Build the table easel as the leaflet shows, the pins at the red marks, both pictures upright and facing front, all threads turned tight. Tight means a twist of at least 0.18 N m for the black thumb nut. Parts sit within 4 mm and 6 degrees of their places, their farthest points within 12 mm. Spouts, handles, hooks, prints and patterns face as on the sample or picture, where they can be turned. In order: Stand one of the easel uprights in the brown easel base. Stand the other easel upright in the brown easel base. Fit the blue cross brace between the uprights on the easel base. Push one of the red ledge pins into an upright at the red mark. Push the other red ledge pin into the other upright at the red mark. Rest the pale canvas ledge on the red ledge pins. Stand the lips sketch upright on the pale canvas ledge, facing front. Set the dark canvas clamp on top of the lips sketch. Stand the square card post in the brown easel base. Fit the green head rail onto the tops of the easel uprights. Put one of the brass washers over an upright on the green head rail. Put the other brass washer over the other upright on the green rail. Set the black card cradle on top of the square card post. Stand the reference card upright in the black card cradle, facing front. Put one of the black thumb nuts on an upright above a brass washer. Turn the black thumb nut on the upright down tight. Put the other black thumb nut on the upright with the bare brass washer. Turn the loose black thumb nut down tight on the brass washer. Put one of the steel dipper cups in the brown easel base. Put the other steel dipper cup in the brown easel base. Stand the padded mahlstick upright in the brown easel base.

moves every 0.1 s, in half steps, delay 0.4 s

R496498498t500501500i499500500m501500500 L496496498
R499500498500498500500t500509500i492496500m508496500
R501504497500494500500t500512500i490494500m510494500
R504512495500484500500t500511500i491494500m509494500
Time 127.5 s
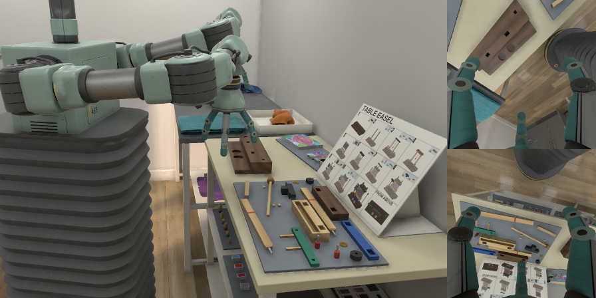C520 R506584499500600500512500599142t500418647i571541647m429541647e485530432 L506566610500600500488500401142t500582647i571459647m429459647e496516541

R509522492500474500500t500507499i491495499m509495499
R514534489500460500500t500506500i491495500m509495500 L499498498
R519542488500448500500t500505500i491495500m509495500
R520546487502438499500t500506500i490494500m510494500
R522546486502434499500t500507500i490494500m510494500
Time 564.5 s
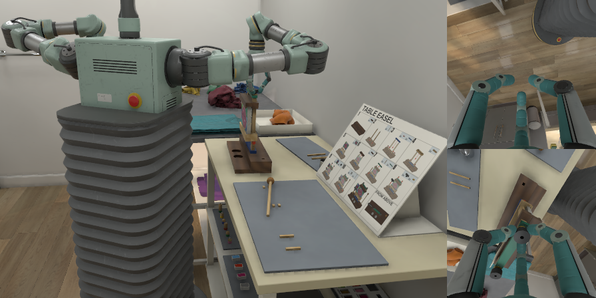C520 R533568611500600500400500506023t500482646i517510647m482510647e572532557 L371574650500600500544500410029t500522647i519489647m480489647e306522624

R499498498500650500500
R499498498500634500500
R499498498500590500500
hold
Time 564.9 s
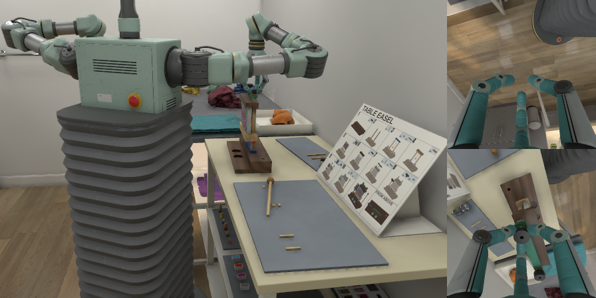C520 R532568611500600500437500578023t500482647i517510646m482510647e572535559 L371574650500600500544500410029t500522647i519489647m480489647e306522624

hold
hold
hold
R501496497500500500500t500509496i490494495m510493495
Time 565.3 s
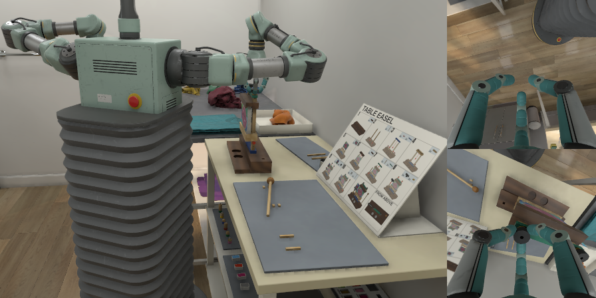C520 R532568611500600500508500600023t500482647i517510646m482510647e571539560 L371574650500600500544500410029t500522647i519489647m480489647e306522624

Rt500501499i498499499m502499499
Rt500499500i501501500m499501500
Rt500498500i502501500m498501500
Rt500497500i503501500m497501500
Rt500493500i505503500m495503500
Rt500493500i505503500
Rm498502500
hold
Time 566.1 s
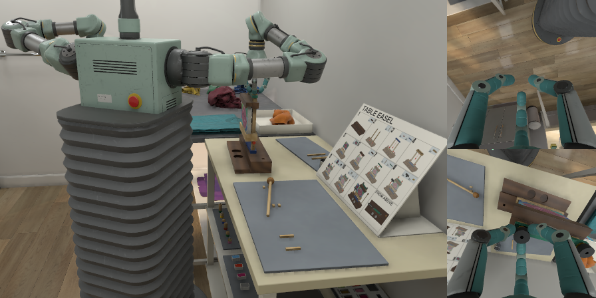C520 R532568611500600500514500599027t500479647i519511647m480511647e571539561 L371574650500600500544500410029t500522647i519489647m480489647e306522624

hold
R499498498500484500500
R499498498500440500500
R499498498500396500500
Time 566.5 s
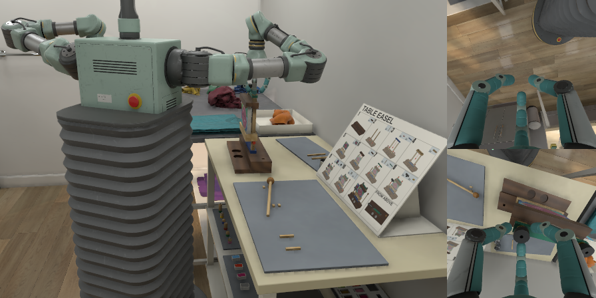C520 R532568611500600500514500599040t500472647i524514647m476514647e571539561 L371574650500600500544500410029t500522647i519489647m480489647e306522624

R501498497500364500500
R500498496500354500500
R501498497500350500500
R499498498500350500500
R499498498500348500500
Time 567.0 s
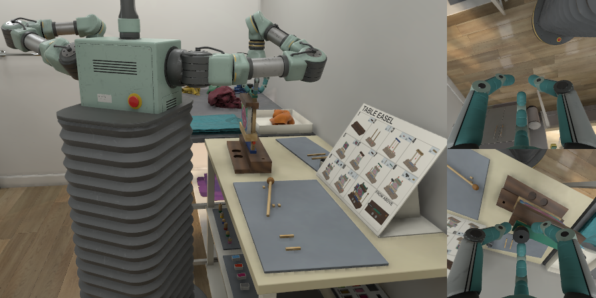C520 R532568611500600500489500599040t500472647i524514647m476514647e571537560 L371574650500600500544500410029t500522647i519489647m480489647e306522624

R499498498500350500500
R501498497500350500500
R501498497500350500500
R501498497500348500500
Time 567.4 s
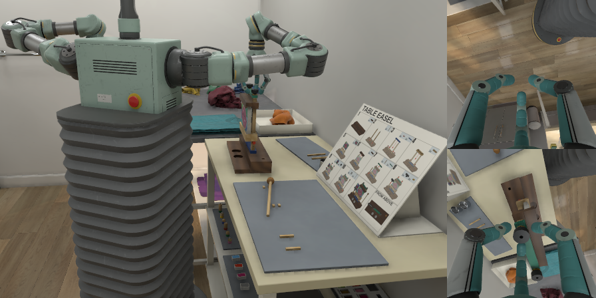C520 R532568611500600500419500559040t500472647i524514647m476514647e572533558 L371574650500600500544500410029t500522647i519489647m480489647e306522624

R499498498500348500500
R498498497500350500500
R499498498500350500500
R500498496500350500500
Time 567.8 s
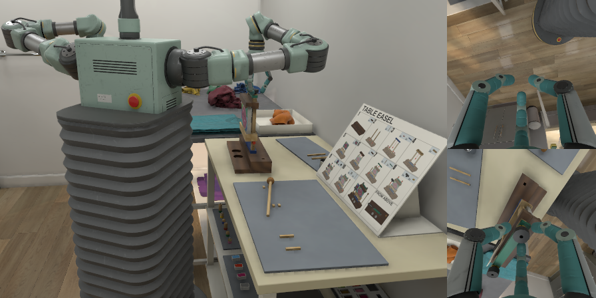C520 R532568611500600500402500479040t500472647i524514647m476514647e572529556 L371574650500600500544500410029t500522647i519489647m480489647e306522624

R501496497500350500500
R501496497500350500500
R501498497500348500500
R499498498500348500500
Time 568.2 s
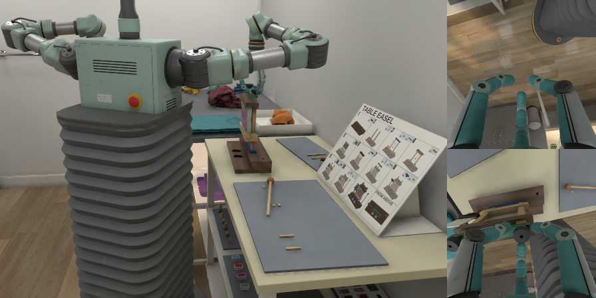C520 R532568611500600500450500413040t500472647i524514647m476514647e571526555 L371574650500600500544500410029t500522647i519489647m480489647e306522624

R499498498500348500500
R499498498500350500500
R501498497500350500500
R501498497500350500500
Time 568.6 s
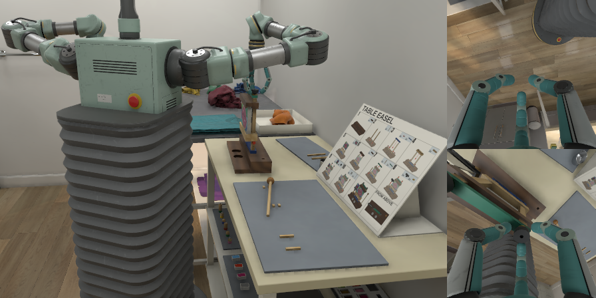C520 R532568611500600500532500405040t500472647i524514647m476514647e571524554 L371574650500600500544500410029t500522647i519489647m480489647e306522624

R501498497500350500500
R501498497500348500500
R498498497500348500500
R499496498500348500500
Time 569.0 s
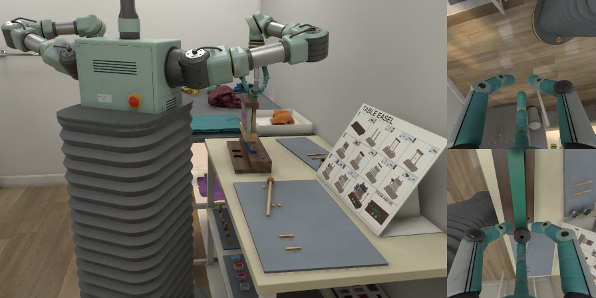C520 R532568611500600500592500461040t500472647i524514647m476514647e571521553 L371574650500600500544500410029t500522647i519489647m480489647e306522624

R499498498500366500500
R501496497500410500500
R501498497
hold
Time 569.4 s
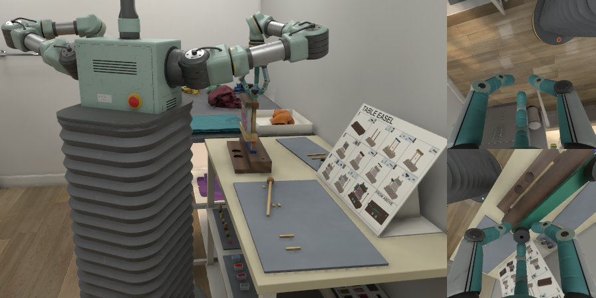C520 R532568611500600500590500543040t500472647i524514647m476514647e571519552 L371574650500600500544500410029t500522647i519489647m480489647e306522624

hold
hold
Rt500508500i494497500m507496500
Rt500513500i489494500m511494500
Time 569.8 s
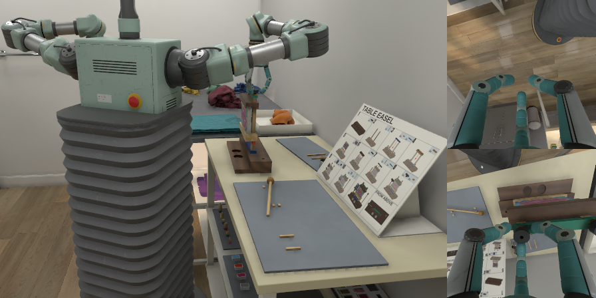C520 R532568611500600500551500586040t500472647i524514647m476514647e570518552 L371574650500600500544500410029t500522647i519489647m480489647e306522624

Rt500505499i496498499m504498499
Rt500506498i492496497m508496497
Rt500509495i488493493m514492492
Rt500514494i483490491m518489490
R499496498500516500500t500513494
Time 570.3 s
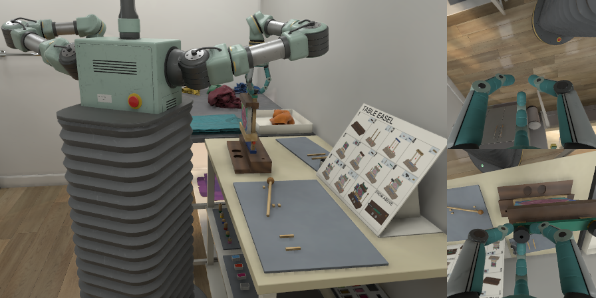C520 R532568611500600500550500587028t500479647i520511647m481511647e570518552 L371574650500600500544500410029t500522647i519489647m480489647e306522624

R498496497500560500500e499498503
R498496497500604500500
R499496498500636500500
R499496498500648500500
R499496498500652500500
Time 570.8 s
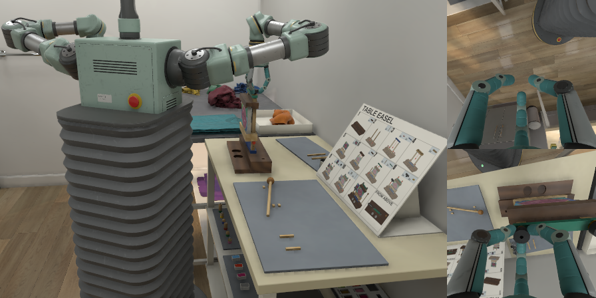C520 R533568611500600500551500586023t500481646i517510646m483510646e570518552 L371574650500600500544500410029t500522647i519489647m480489647e306522624

R498496497500652500500
R500496496502650499500
R500496496502650499500
R499496498500650500500
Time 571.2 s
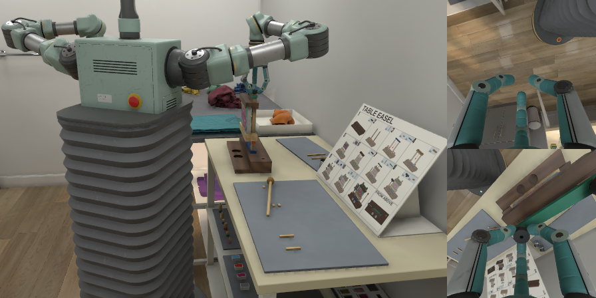C520 R532568611500600500592500539023t500481646i517509646m483510646e570519553 L371574650500600500544500410029t500522647i519489647m480489647e306522624

R499496498500652500500
R499496498500652500500t500509496i488495495m511492494
R499498498500652500500t500510495i487494494m512491493
R498498497502650499500t500511495i485493493m514490492
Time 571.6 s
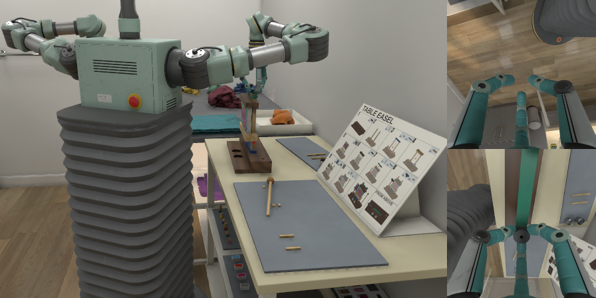C520 R532568611500600500590500457023t500481646i517509646m484510646e571522553 L371574650500600500544500410029t500522647i519489647m480489647e306522624

R498498497500650500500t500513494i483492491m515489491e502512506
R501496497500650500500
R501496497500652500500i484492492
R499496498500652500500
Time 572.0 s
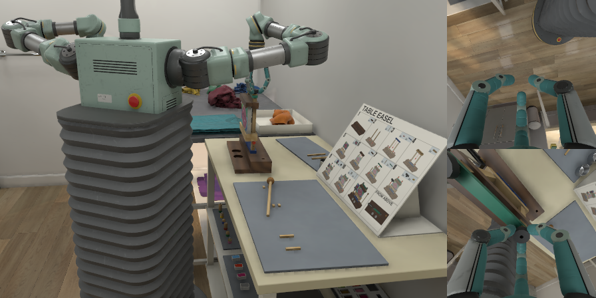C520 R532568611500600500527500404023t500481646i517509646m483510646e571524554 L371574650500600500544500410029t500522647i519489647m480489647e306522624

R498496497502652499500
R498496497500650500500
R499496498500650500500
R499496498500652500500
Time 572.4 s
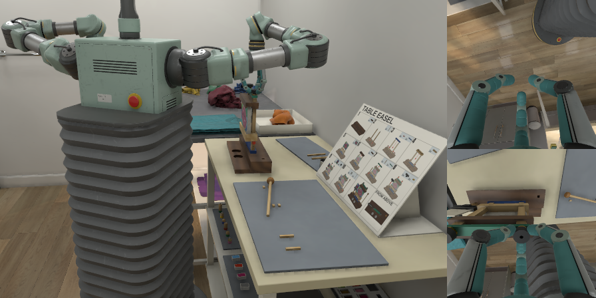C520 R533569611500600500447500415023t500481646i517510646m483509646e572527555 L371574650500600500544500410029t500522647i519489647m480489647e306522624

R499496498500652500500
R499496498502652499500
R498496497500650500500
R498496497500650500500
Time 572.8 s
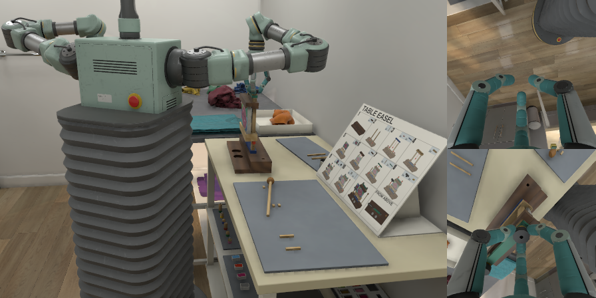C520 R532569611500600500401500484023t500481646i517509646m483509646e572530556 L371574650500600500544500410029t500522647i519489647m480489647e306522624

R500496496501650502500
R501496497502652499500
R501496497502634499500
R499496498500590500500
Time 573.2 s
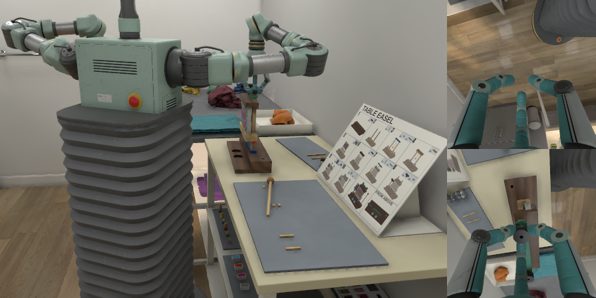C520 R532569611500600500422500563023t500481646i517509646m483509646e572534558 L371574650500600500544500410029t500522647i519489647m480489647e306522624

R498496497500546500500
hold
hold
hold
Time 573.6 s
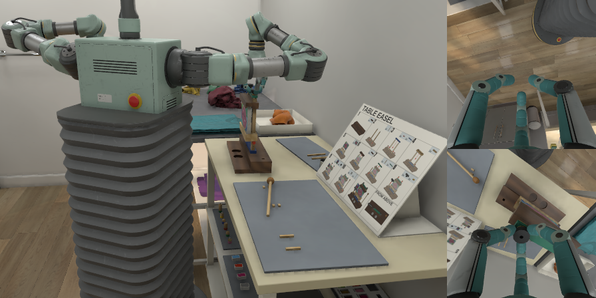C520 R533569611500600500494500600023t500481646i517510646m483509646e571538560 L371574650500600500544500410029t500522647i519489647m480489647e306522624

hold
hold
hold
hold
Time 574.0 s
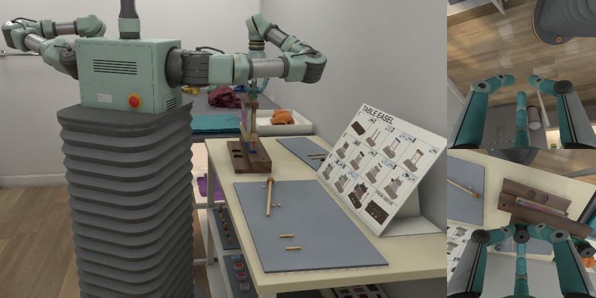C520 R532569611500600500514500599023t500481646i517510646m483509646e571539560 L371574650500600500544500410029t500522647i519489647m480489647e306522624

R498494497
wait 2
Rt500508496i490495495m510493495
Rt500501499i498499499m502499499
Rt500499500i501501500m499500500
Rt500498500i502501500m498501500
Rt500497500i503501500m498501500
Rt500494500i505503500m495503499
Rm495503499
Rt500496500
Ri502501500m498501500
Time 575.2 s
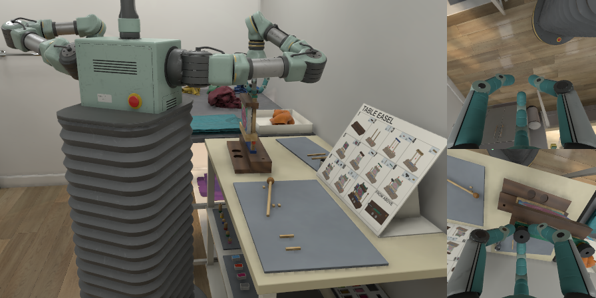C520 R532568611500600500514500599028t500479646i519511646m480511647e571539561 L371574650500600500544500410029t500522647i519489647m480489647e306522624

hold
R501498497500482500500
R501498497500438500500
R501498497500394500500
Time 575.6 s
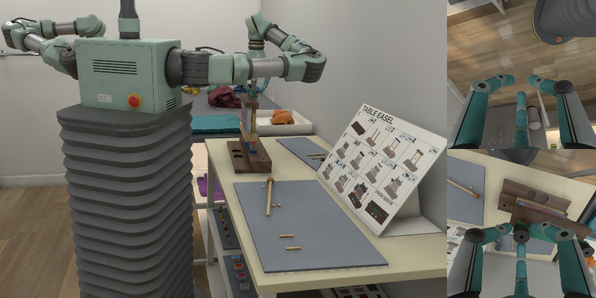C520 R532568611500600500514500599039t500472646i523514646m476514646e571538561 L371574650500600500544500410029t500522647i519489647m480489647e306522624

R499498498500364500500
R499498498500354500500
R499498498500350500500
R501498497500350500500
R501498497500348500500
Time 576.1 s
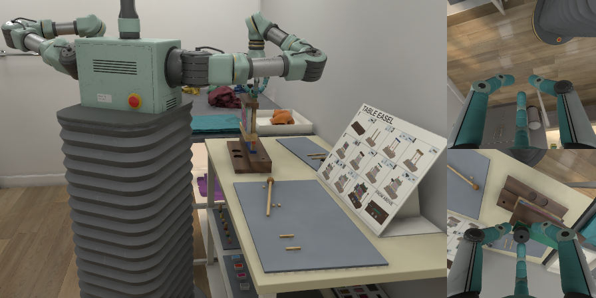C520 R532568611500600500489500599040t500472646i524514646m475514646e571537560 L371574650500600500544500410029t500522647i519489647m480489647e306522624

R501498497500350500500
R499498498500348500500
R499498498500350500500
R499498498500350500500
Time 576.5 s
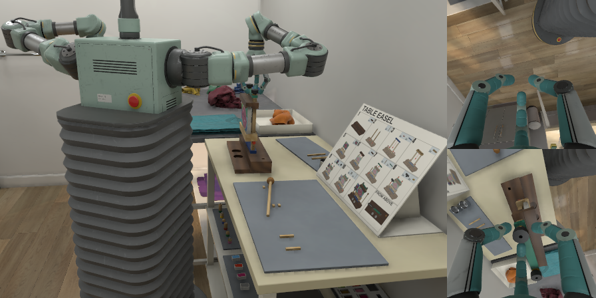C520 R532568611500600500419500559040t500472646i524514646m475514646e572533558 L371574650500600500544500410029t500522647i519489647m480489647e306522624

R501498497500350500500
R500496496500348500500
R500496496500348500500
R501498497500348500500
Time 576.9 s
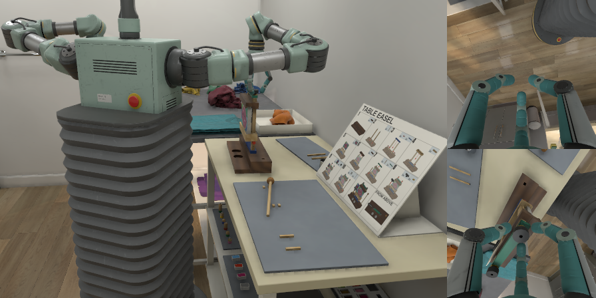C520 R532568611500600500402500479040t500472646i524514646m475514646e572529556 L371574650500600500544500410029t500522647i519489647m480489647e306522624

R499498498500350500500
R499498498500350500500
R499498498500350500500
R501498497500348500500
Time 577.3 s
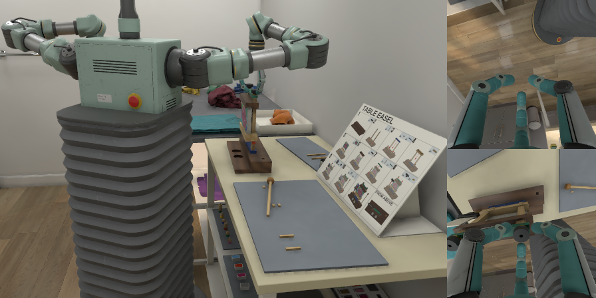C520 R532568611500600500451500413040t500472646i524514646m475514646e572526555 L371574650500600500544500410029t500522647i519489647m480489647e306522624

R501498497500348500500
R501496497500348500500
R501498497500350500500
R499498498500350500500
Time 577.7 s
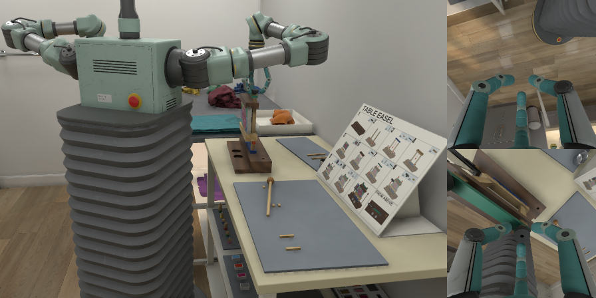C520 R532568611500600500532500405040t500472646i524514646m475514646e571524554 L371574650500600500544500410029t500522647i519489647m480489647e306522624

R499498498500350500500
R499498498500348500500
R499496498500348500500
R501498497500348500500
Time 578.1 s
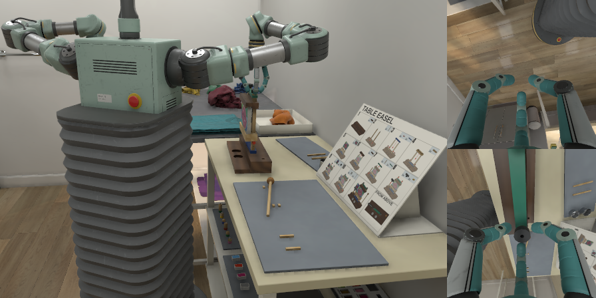C520 R532568611500600500592500462040t500472646i524514646m475514646e571521553 L371574650500600500544500410029t500522647i519489647m480489647e306522624

R501498497500366500500e496482498
R500498496500410500500
hold
R499498498500486500500
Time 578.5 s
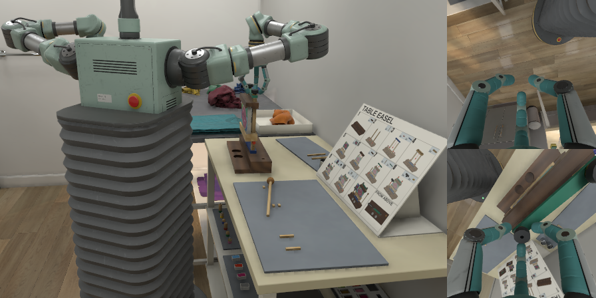C520 R532568611500600500590500543040t500472646i524514646m475514646e571519553 L371574650500600500544500410029t500522647i519489647m480489647e306522624

R499498498
hold
hold
hold
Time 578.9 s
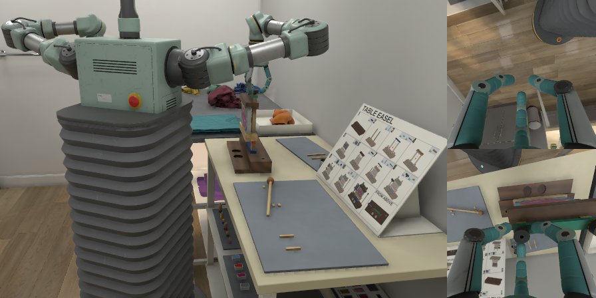C520 R532568611500600500550500587040t500472646i524514646m475514646e570517552 L371574650500600500544500410029t500522647i519489647m480489647e306522624

hold
R501498497
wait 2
Rt500506500i495497500m505498500
Rt500511500i490494500m510495500
Rt500511500i490494500m510495500
Rt500501499i498499499m502499499
Rt500504497i494496496m506496496
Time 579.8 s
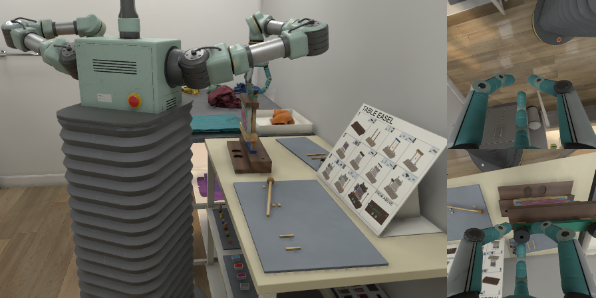C520 R532568611500600500549500587040t500472646i524514646m475514646e570517552 L371574650500600500544500410029t500522647i519489647m480489647e306522624

Rt500509495i487493492m513492492
R499498498500518500500t500512494i484491491m516491491
R499498498500560500500m515492492
R499496498500604500500t500511495
